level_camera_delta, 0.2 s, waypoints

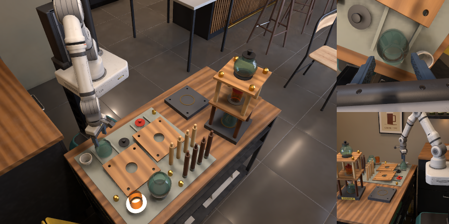R -311 958 711, 0 100 0, -29 0 -96, 66. Camera 1082, 1 73 68, 100 -2 0

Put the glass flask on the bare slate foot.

R500530500500502500500
